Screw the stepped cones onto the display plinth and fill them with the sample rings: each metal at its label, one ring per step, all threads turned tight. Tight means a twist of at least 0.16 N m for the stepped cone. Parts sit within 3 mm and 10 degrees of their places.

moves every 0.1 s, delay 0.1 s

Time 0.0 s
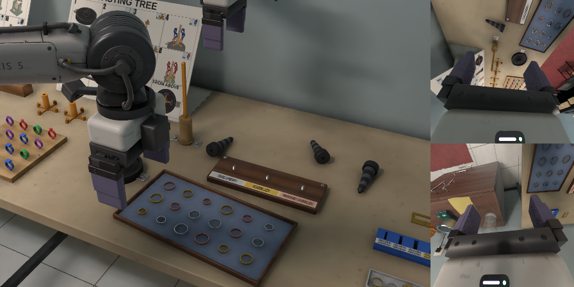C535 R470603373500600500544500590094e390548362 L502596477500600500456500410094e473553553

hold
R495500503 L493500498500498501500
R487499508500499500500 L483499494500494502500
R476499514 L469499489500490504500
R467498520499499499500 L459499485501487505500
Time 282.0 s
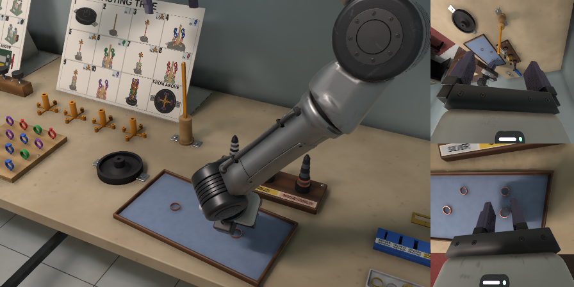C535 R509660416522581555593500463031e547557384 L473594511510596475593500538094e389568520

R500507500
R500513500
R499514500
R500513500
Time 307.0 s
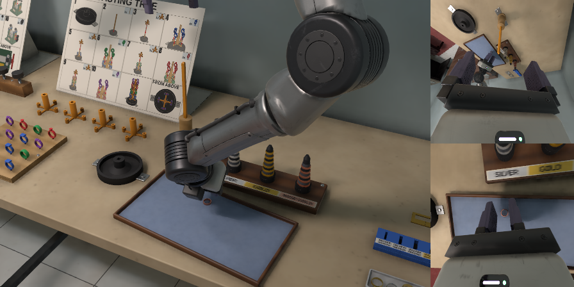C535 R494660438522581555593500463025e535564387 L473594511510596475593500538094e389568520

R500512500
R500514501
R500513500
R500508500
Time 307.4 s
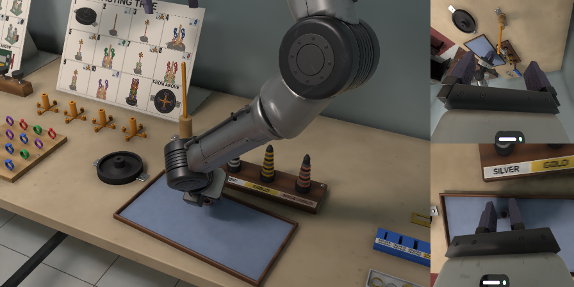C535 R495666438522581555593500463025e532566390 L473594511510596475593500538094e389568520

R500503500
hold
R500500500499500500489
hold
hold
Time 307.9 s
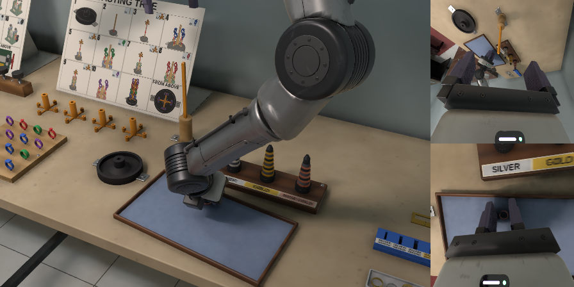C535 R494667438522581554593500463025e532567390 L473594511510596475593500538094e389568520

hold
hold
hold
hold
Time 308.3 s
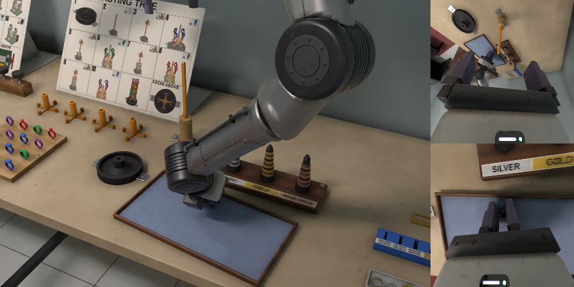C535 R494667438522581554593500463017e532567390 L473594511510596475593500538094e389568520

hold
R504492500
R509484501
R521478503
R531474506
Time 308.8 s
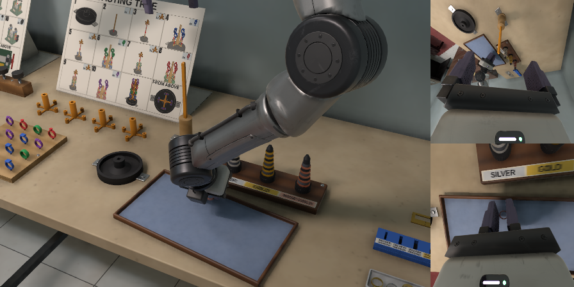C535 R499661439522581554593500463017e538563387 L473594511510596475593500538094e389568520

R538473506
R540475506
R540476507
R540477508
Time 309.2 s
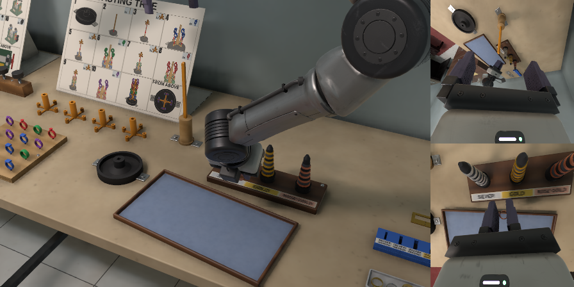C535 R516649441522581554593500463017e554554385 L473594511510596475593500538094e389568520

R541478508e537475505
R542480507
R543484507
R542489507
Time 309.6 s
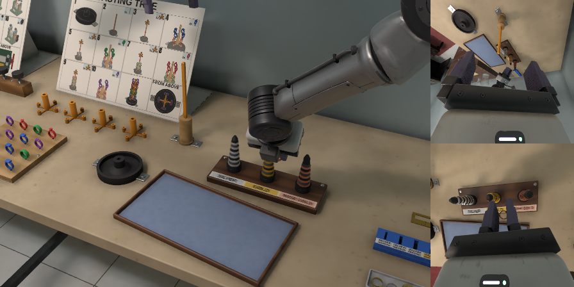C535 R534641444522581554593500463017e569543387 L473594511510596475593500538094e389568520

R535495506
R524499504
R511500502
hold
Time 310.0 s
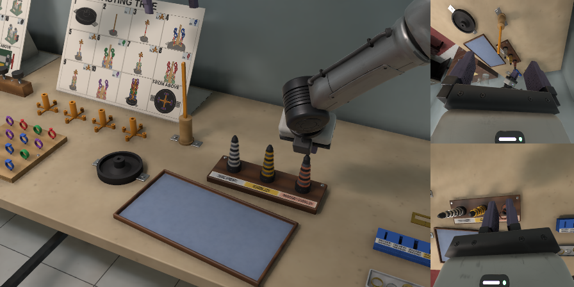C535 R545639446522581554593500463017e575538389 L473594511510596475593500538094e389568520

hold
R500500500
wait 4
R500502500498500501500
R500504500496500502500
R501506501493500503500
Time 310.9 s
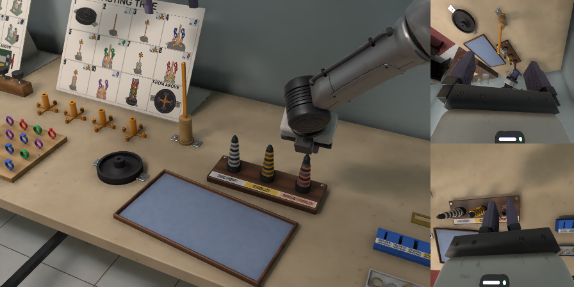C535 R545640446521582553593500463017e576538390 L473594511510596475593500538094e389568520

R501508501491500503500
R501506502493500503500
R500505501495500502500
R500505500497500501500
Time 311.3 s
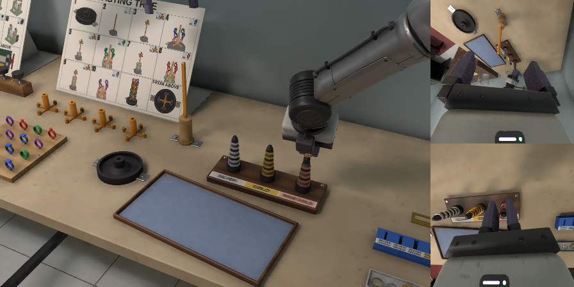C535 R546642446518588545593500463017e577538393 L473594511510596475593500538094e389568520

R500505500
R499503499502500499500
R499501498505500498500
R500501498511500496500
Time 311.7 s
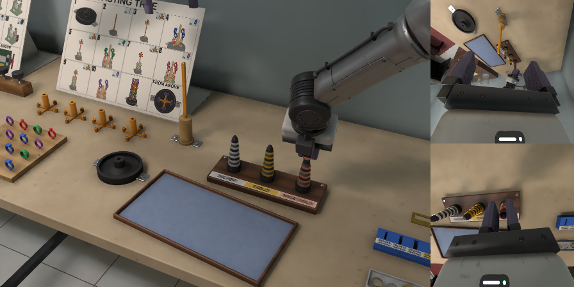C535 R545644446517588543593500463017e576539393 L473594511510596475593500538094e389568520

R500502499515500494491
R500504499511500496491
R500504500505500498491
hold
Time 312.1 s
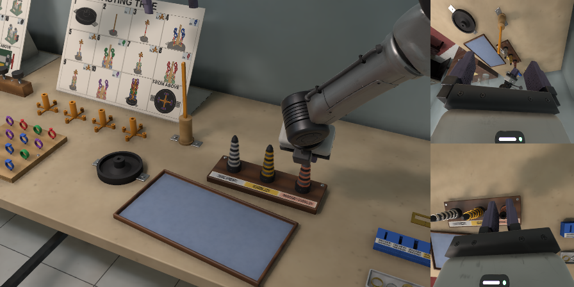C535 R545645446523578558593500463017e570542388 L473594511510596475593500538094e389568520

R500501500
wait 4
R500500500500500500510
hold
hold
hold
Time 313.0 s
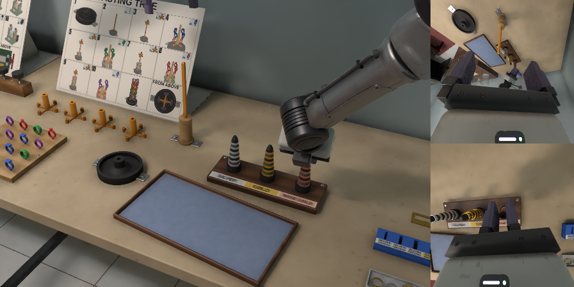C535 R545646446523578558593500463016e570543388 L473594511510596475593500538094e389568520

hold
hold
hold
hold
R498499493
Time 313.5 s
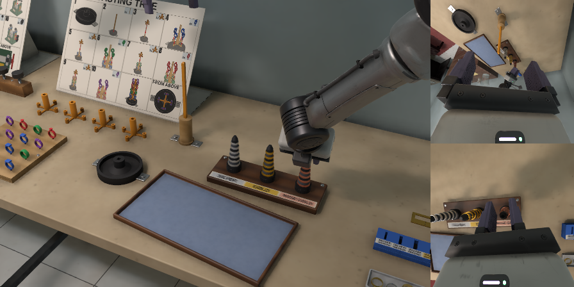C535 R545646446523578558593500463026e570543388 L473594511510596475593500538094e389568520

R494498484
R490497472
R489496464501500500524
R496497459
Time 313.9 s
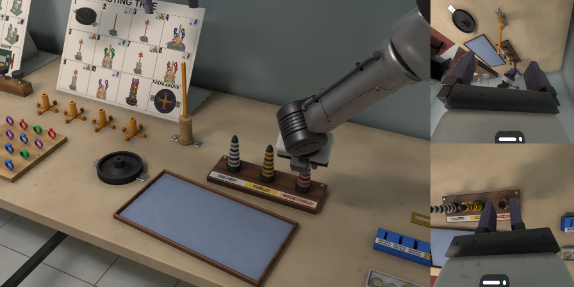C535 R543645439523578558593500463026e569541385 L473594511510596475593500538094e389568520

R506498459
R509499469
R507499479
R503500490
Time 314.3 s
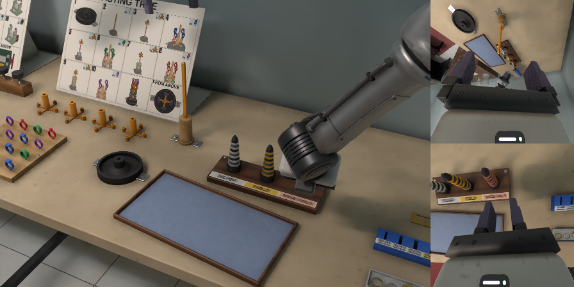C535 R544644421523578559593500463038e569536380 L473594511510596475593500538094e389568520

R501500497
hold
hold
hold
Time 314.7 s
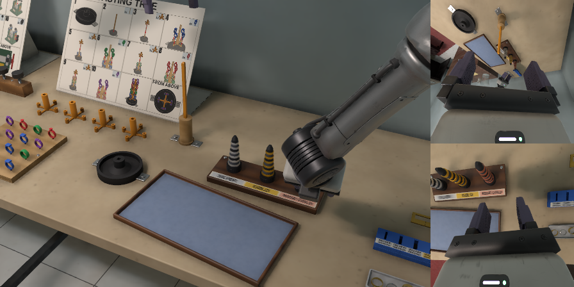C535 R544644420523578559593500463050e569535380 L473594511510596475593500538094e389568520

R500500500
hold
hold
hold
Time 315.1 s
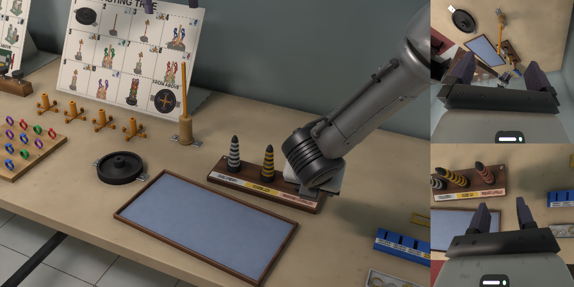C535 R544644420523578559593500463050e569535380 L473594511510596475593500538094e389568520

hold
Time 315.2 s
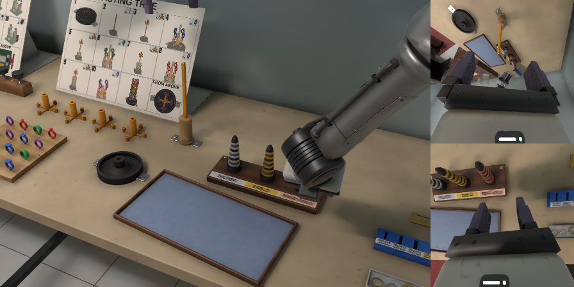C535 R544644420523578559593500463050e569535380 L473594511510596475593500538094e389568520

hold
hold
hold
hold
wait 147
done
